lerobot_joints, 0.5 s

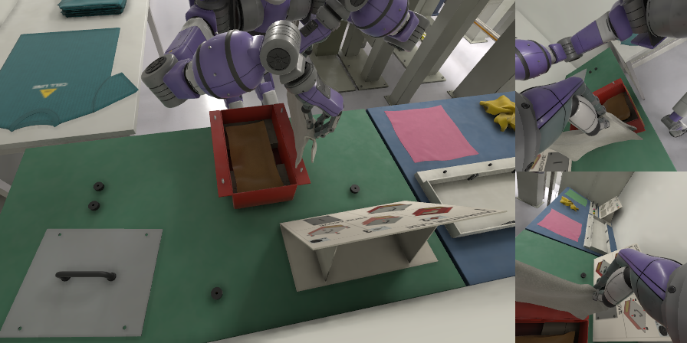R joints 115 44 -61 98 91 -79 0, 538 -101 282, 1 1 -100, 58 81 2, 1, tips 16 31 124, 21 46 124, 5 47 124, -13 47 122. L joints 114 27 -57 124 103 -80 4, 322 -43 282, -1 -1 -100, 9 100 -1, 0, tips 16 -32 124, 21 -48 125, 4 -47 125, -13 -47 122. Torso joints 400. Base. Camera 849 -423 731, -48 25 -84, 43 90 2
{"right_j1.pos": 115.3, "right_j2.pos": 43.5, "right_j3.pos": -60.5, "right_j4.pos": 98.4, "right_j5.pos": 91.4, "right_j6.pos": -79.2, "right_j7.pos": 0.2, "right_grip.pos": 1, "right_thumb_x.pos": 15.8, "right_thumb_y.pos": 30.6, "right_thumb_z.pos": 124.1, "right_index_x.pos": 20.9, "right_index_y.pos": 45.7, "right_index_z.pos": 124.1, "right_middle_x.pos": 4.9, "right_middle_y.pos": 46.7, "right_middle_z.pos": 124.3, "right_ring_x.pos": -13.0, "right_ring_y.pos": 47.4, "right_ring_z.pos": 121.8, "left_j1.pos": 113.9, "left_j2.pos": 27.5, "left_j3.pos": -56.7, "left_j4.pos": 124.1, "left_j5.pos": 102.8, "left_j6.pos": -80.1, "left_j7.pos": 3.6, "left_grip.pos": 0, "left_thumb_x.pos": 16.0, "left_thumb_y.pos": -32.2, "left_thumb_z.pos": 123.5, "left_index_x.pos": 21.0, "left_index_y.pos": -47.7, "left_index_z.pos": 124.8, "left_middle_x.pos": 4.4, "left_middle_y.pos": -46.9, "left_middle_z.pos": 125.5, "left_ring_x.pos": -12.9, "left_ring_y.pos": -46.6, "left_ring_z.pos": 121.9, "t1.pos": 400.1, "forward.pos": 0.0, "left.pos": 0.0, "turn_left.pos": 0.0}

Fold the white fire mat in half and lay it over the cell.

{"right_j1.pos": 113.9, "right_j2.pos": 51.6, "right_j3.pos": -58.7, "right_j4.pos": 100.9, "right_j5.pos": 95.8, "right_j6.pos": -80.1, "right_j7.pos": -4.8, "right_grip.pos": 0, "right_thumb_x.pos": 20.5, "right_thumb_y.pos": 74.3, "right_thumb_z.pos": 101.6, "right_index_x.pos": 17.5, "right_index_y.pos": 22.0, "right_index_z.pos": 110.8, "right_middle_x.pos": 5.0, "right_middle_y.pos": 35.2, "right_middle_z.pos": 117.8, "right_ring_x.pos": -13.0, "right_ring_y.pos": 47.3, "right_ring_z.pos": 121.7, "left_j1.pos": 116.1, "left_j2.pos": 18.2, "left_j3.pos": -60.5, "left_j4.pos": 121.5, "left_j5.pos": 97.3, "left_j6.pos": -77.9, "left_j7.pos": 9.9, "left_grip.pos": 0, "left_thumb_x.pos": 20.8, "left_thumb_y.pos": -73.2, "left_thumb_z.pos": 102.2, "left_index_x.pos": 18.0, "left_index_y.pos": -22.5, "left_index_z.pos": 110.0, "left_middle_x.pos": 5.3, "left_middle_y.pos": -33.6, "left_middle_z.pos": 117.4, "left_ring_x.pos": -12.9, "left_ring_y.pos": -46.5, "left_ring_z.pos": 121.8, "t1.pos": 400.5, "forward.pos": 0.0, "left.pos": 0.0, "turn_left.pos": 0.0}
